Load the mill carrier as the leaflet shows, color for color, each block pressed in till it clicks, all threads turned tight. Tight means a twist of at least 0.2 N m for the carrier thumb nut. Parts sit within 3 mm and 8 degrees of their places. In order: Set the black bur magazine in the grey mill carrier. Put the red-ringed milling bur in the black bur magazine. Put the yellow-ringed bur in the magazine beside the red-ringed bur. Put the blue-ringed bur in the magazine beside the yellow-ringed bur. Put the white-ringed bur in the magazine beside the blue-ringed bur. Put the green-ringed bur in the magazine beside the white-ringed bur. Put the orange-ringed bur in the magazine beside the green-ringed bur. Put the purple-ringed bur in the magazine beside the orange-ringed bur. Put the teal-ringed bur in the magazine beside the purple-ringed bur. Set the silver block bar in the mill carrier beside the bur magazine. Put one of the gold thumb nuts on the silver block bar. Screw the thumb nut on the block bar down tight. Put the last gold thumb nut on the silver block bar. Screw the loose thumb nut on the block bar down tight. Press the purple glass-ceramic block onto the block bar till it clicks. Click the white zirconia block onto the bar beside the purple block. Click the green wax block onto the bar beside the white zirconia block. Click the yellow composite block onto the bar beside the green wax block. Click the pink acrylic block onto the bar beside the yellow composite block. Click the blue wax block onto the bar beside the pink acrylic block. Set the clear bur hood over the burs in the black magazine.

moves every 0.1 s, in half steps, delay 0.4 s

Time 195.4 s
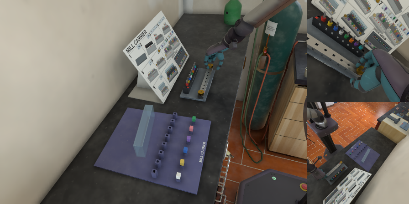C543 R554658469500600500408500538022t515522624i516574626m506543574r490540566l479539559e627543422

R527498473i501493500
R517500462i501491499
R504500455i502489499
R488500450i502489499
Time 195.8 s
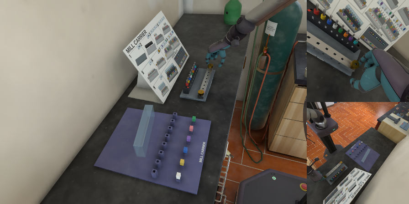C543 R559658473500600500408500539024t515522624i514579626m506543574r490540566l479539559e631544422

R472500454i502492499
R462502470i501500500
R462502490i500503501
R466500508i500505501
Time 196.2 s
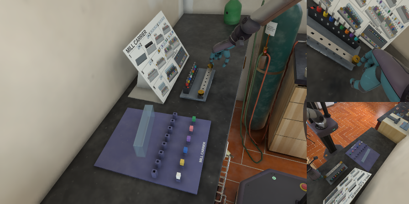C543 R563658470500600501409499540020t515521624i514570625m506543574r490540566l479539559e634542421

R474498520i499507501
R487498531i499506501
R500498536i499505500
R515498539i498505500
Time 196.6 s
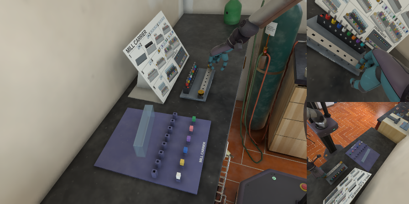C543 R557659465500600500408500539018t515522624i516566625m506543574r490540566l479539559e630542421

R528500533
R537500520
R540498505i499496500
R536498487i500494500
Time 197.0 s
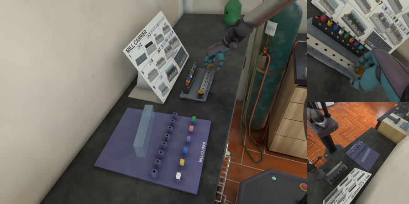C543 R554659470500600500408500538022t515522624i516575626m506543574r490540566l479539559e627543422

R527498473i501492500
R514498462i502492499
R502500454i502491499
R487500451i502491499
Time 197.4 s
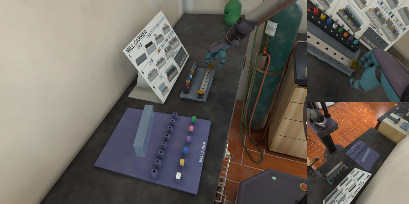C543 R559659473500600500408500539024t515522624i513578626m506543574r490540566l479539559e631544423

R470502454i502495500
R463502471
R462502490i500504501
R466500508i499505501
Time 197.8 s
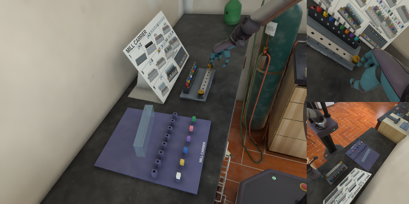C543 R563658470500600501408499540019t515522624i515569625m506543574r490540566l479539559e634542421

R474498520i499505501
R487498531i499506501
R490498534i499507501e474506506
R487498531i498506500e471506505
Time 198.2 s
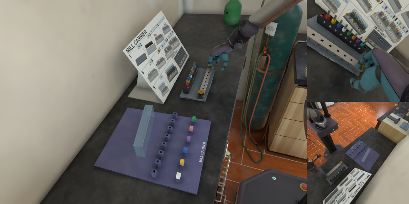C543 R557659465500600500408500539018t515522624i516567625m506543574r490540566l479539559e630542421

R485498523i498503500e471504505
R485500510e481502503
Ri500498500e490502503
hold
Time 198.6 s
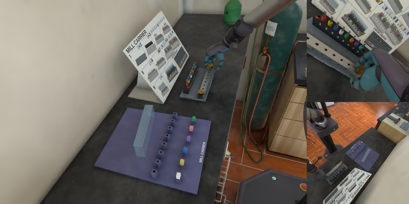C543 R554659469500600500408500538022t515522624i516574626m506543574r490540566l479539559e626543422

hold
hold
hold
hold
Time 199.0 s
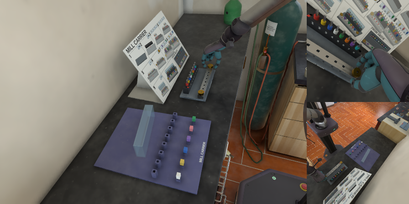C543 R552659472500600500408500539022t515522624i515574626m506543574r490540566l479539559e624543423

R504496498
hold
hold
R502498499
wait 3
R513498494
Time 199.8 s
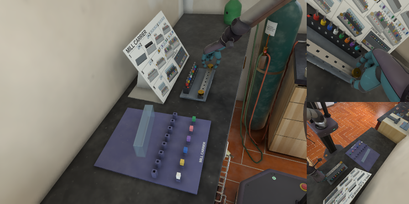C543 R552659472500600500408500539022t515522624i515574626m506543574r490540566l479539559e624543423

R523496493
R532496502
R534496510
R536498513
R538500510i500495499
R538500496i500493499
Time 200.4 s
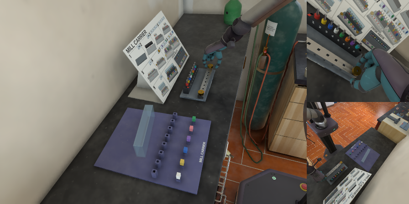C543 R554659472500600500408500539022t515522624i515574626m506543574r490540566l479539559e626543423

R535500480i501492499
R524498468i501492499
R511498459i501492499
R494498456
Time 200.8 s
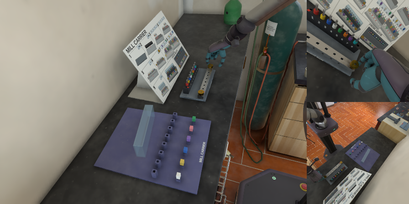C543 R559659474500600500408499539023t515522624i514577626m506543574r490540566l479539559e630543423

R480500456
R469500469i501500500
R462500481i501503501
R463500498i501505501
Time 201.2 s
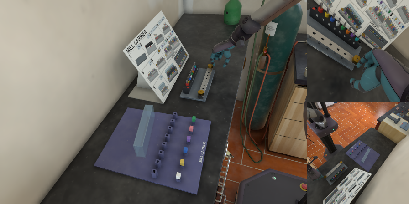C543 R563658470499600500408499540019t515522624i515568624m506543574r490540566l479539559e633542421

R467500514i500507501
R478500527i499508501
R489500537i498509502
R507500541i498509502
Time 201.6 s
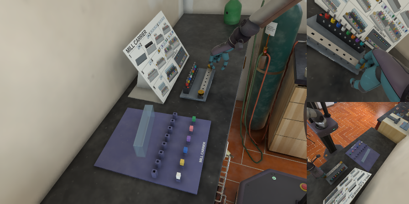C543 R558658466499600500408499539017t515522624i517565624m506543574r490540566l479539559e630541421

R521498543i498507501
R533500530i498501500
R538498514i498497499
R536498496i499495499
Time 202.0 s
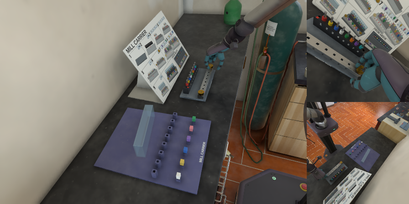C543 R555658470500600500408500538023t515522624i516576626m506543574r490540566l479539559e627543422

R530498480i500494499
R521498470i500495499
R509500460i501494499
R494498456i501494500
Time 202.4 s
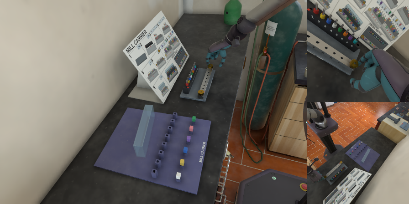C543 R560659474500600500408500539024t515522624i514577626m506543574r490540566l479539559e630543423

R480500456i501495500
R468500467
R461500479
R455500496i500504501
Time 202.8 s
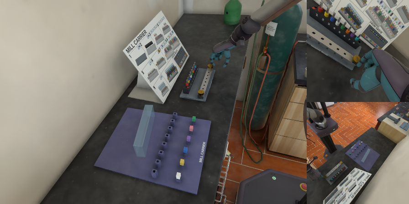C543 R563658470500600501408499540020t515521624i514571625m506543574r490540566l479539559e634542421

R453500510i500506501
R462500530i500508501
R473498545502496499500i499509501
R485498541502476499500i499507501
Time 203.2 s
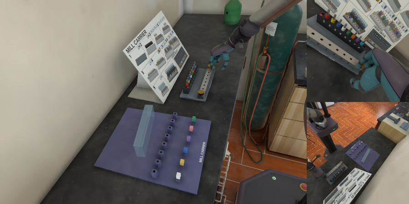C543 R558658466500600500408500539018t515522624i516566624m506543574r490540566l479539559e630541421

R494498523500450500500i499502500
R497498508500432500500i500498500
R501498502500422500500e511552530
R502498499500418500500i500498500
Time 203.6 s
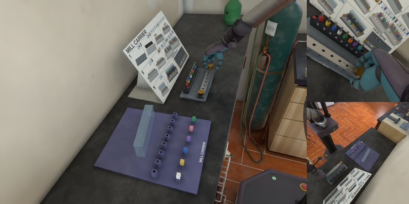C543 R553659471500600500407500536022t515522624i515575626m506543574r490540566l479539559e625543423

R502498499500416500500
R501498497500416500500
R503498496500420500500
R503498496500440500500
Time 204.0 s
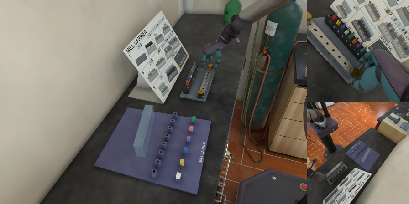C543 R552659472500600500400500499022t515522624i515574626m506543574r490540566l479539559e627551427

hold
hold
hold
hold
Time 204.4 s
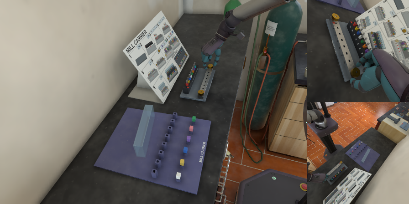C543 R552659472500600501409500458022t515522624i515573626m506543574r490540566l479539559e624559431

hold
R501500497t500503501i500494500
R499500498
Rt500504500i500494499
Rt500505500i500494500
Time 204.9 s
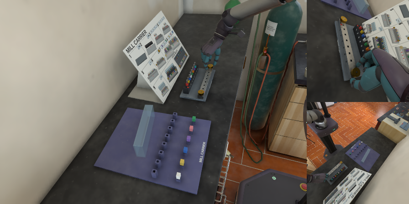C543 R552658472500600500412500452022t515522624i515573626m506543574r490540566l479539559e624560432

Rt500505500
Rt500504500i500496500
Rt500501499
Rt501514496i502485495m500500498r500500498l500500499
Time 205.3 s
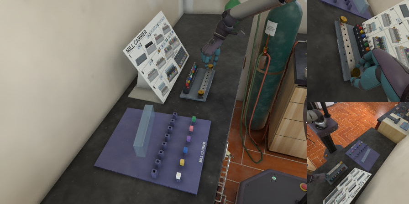C543 R552659472500600500412500452014t515526624i516566625m506543574r490540566l479539559e623560432

Rt502526490i504473489m501500497r500500497l501500497
R502498499500502500500t504534486i506466484m501500497
R502498499500510500500m500500497r500500497l501501497
R502498499500522500500t504533486m500500497r500500497
R502498499500530500500m500500497l500500498
R502498499500534500500m500500497r500501497l500500498
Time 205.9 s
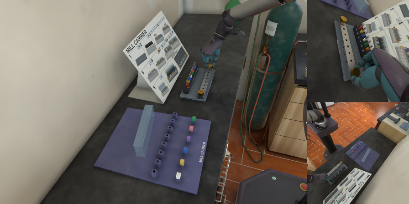C543 R552659472500600500412500452009t515530624i515563625m507543571r490540563l479539557e623560432

R501498497500526500500
Rm500500497r500501497l500501498
hold
hold
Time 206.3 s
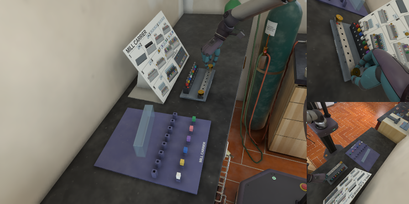C543 R552659472500600500407500464008t515530624i516563625m507543568r490540560l479539554e625558431

Rm500501498r500501498l500501499
hold
R502498499500504500500
R502498499500516500500
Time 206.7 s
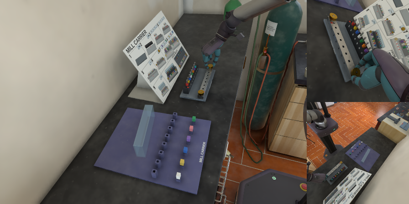C543 R552659472500600500405500470009t515530624i516563625m507544564r490542557l478541552e626557430

R502498499500532500500
R502498499500544500500
R503498496500552500500
R501498497501554502500
R501498497503554501500
R501498497502554499500
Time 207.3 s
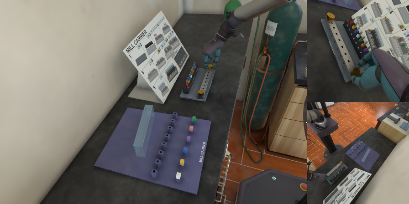C543 R552659472500600500402500479009t515530624i516563625m507544563r490542556l478541551e627554429

R501498497502554499500
R502498499500554500500
R502498499500554500500
R502498499500554500500
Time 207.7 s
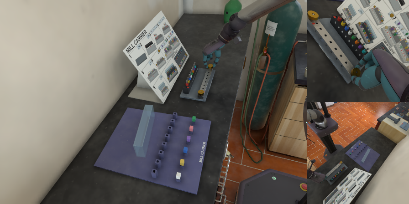C543 R552659472500600500400500507009t514530624i516563625m507544563r490542556l478541551e627549426

R502498499502554499500t508533485m500501499r500501500
R502498499502554499500
R502498499502554499500
R504498498500554500500
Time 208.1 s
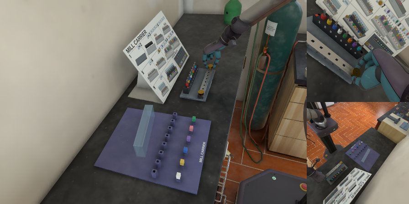C543 R552659472500600500406500535009t513530624i516563625m507544563r490542556l478541551e624544423

R504498498500556500500
R501498497500500500500
Rt511533486
hold
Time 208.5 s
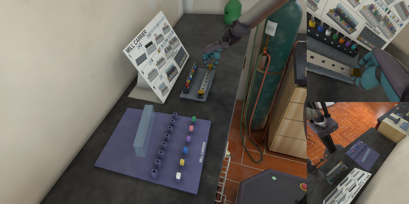C543 R552659472500600500420500560009t512529624i516562625m507545562r490543556l478541551e616539419

hold
R501498497
hold
R501498497500508500500t510534485i505469485
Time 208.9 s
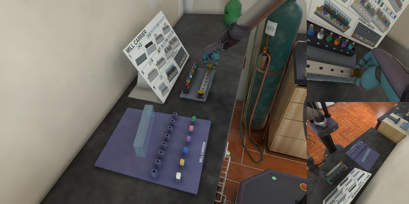C543 R552659472500600500424500565009t512529624i516563625m507545562r490543556l478541551e616539419

R501498497500518500500
R501498497500528500500
R501498497500534500500
R501498497500530500500
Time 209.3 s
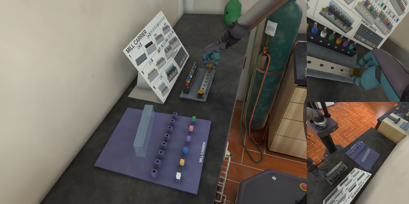C543 R552659472500600500422500562010t513529624i516562625m507545562r490543556l478541551e616539419

Rt513534485
hold
R502498499502506499500
hold
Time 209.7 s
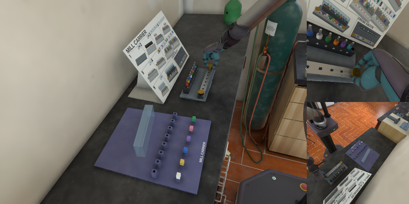C543 R552659472500600499431500572009t512530624i517562625m507545562r490543556l478541551e611537417

hold
hold
R501498497500502500500t514534485i505469485
R501498497500508500500
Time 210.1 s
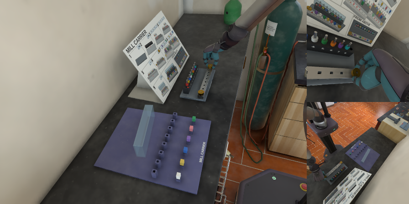C543 R552659472500600500435500576009t512529624i517562625m507545562r490543556l478541551e608536416

R501498497500516500500
R501498497500524500500
R501498497500526500500
R501498497500522500500
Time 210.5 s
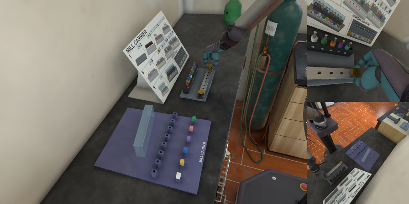C543 R552659472500600500436500577010t513529624i516562625m507545562r490543556l478541551e608536415

hold
Rt514535485i506470486
hold
hold
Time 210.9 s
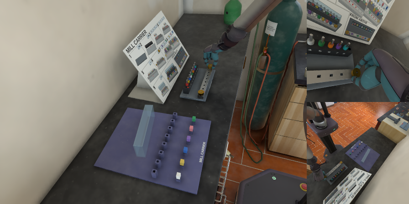C543 R552659472500600500444500583010t513529624i515562625m507545562r490543556l478541551e602534413

Rt512527490i504476490
Rt504509498i501492498
Rt500499500i499501500
Rt500497500i499503500
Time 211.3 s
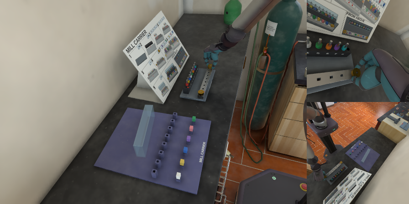C543 R552659472500600500447500585010t513529624i516563625m507545562r490543556l478541551e601534412

Rt501495500i499505500
Rt502492500i500509500m500499505r500499502l500499501
Rt502494500i500507500m500498507r500498506l501498505
Rt502498500i500503500m500498507r500498506l500499504
R501496497m499500506r500500502l500499503
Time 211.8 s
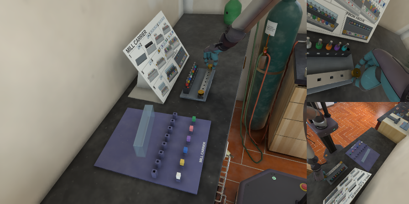C543 R552659472500600500448500585015t513525624i515566625m507545562r490543556l478541551e600534412

R499482494m499500505r500500502l500500502
R495466489r500499503
R488456481l501500502
R486456476r500500502
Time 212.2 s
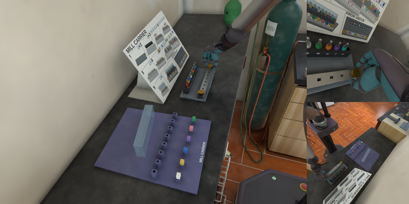C543 R552659472500600500448500585022t515520624i515573626m506543571r490541562l478540556e600534411

R487468478r500500502l500500502
Rl500500502
hold
R501496497
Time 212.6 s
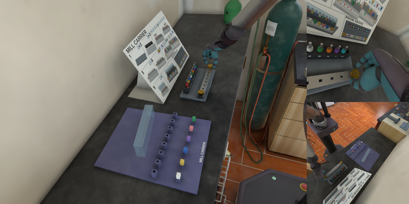C543 R550654470500600500448500585022t515521624i515573626m506543574r490540565l479539558e598530406

hold
hold
R496480484500496500500t500504500i500495500
R489464465500492500500
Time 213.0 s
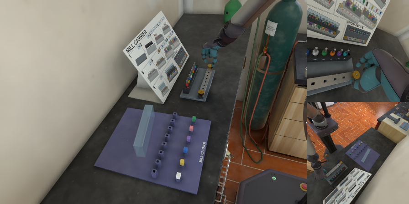C543 R549651469500600500448500585022t515521624i515573626m506543574r490540566l478539560e596528404

R476458429500486500500t500504501i500494500
R462464398500482500500t500503501
R454476373500478500500t500501500i500499500
R448486360500474500500t500507498i500492498r500501499l500500499
R448494356500474500500t500502500i500499500l501500500e505476462
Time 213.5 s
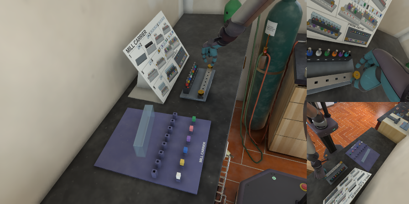C543 R548648465500600500445500584016t515525624i516568626m506543574r490540566l478539560e596525400

R447496354500472500500t500501500
R447498354500474500500r500500501
R447498354500472500500i499501500
R447498354500474500500
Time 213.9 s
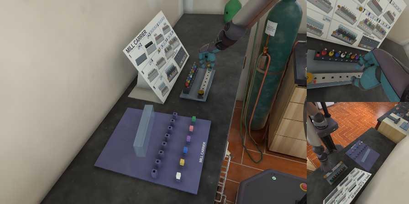C543 R540645445500600500435500576008t515529624i516563625m506543574r490540566l479539559e597520392

R447498354500474500500
R447496354500474500500
R447498354498472501500e471492452
R447498354498472501500e470494453
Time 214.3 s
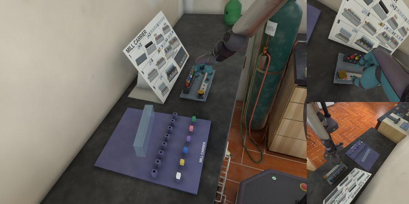C543 R532645423500600500425500566011t515529624i515565626m506543574r490540566l479539560e595518386

R448498356498472501500e469498451
R448498356500474500500e465498448
R448498356500474500500e462502447
R448506356500474500500e457508454
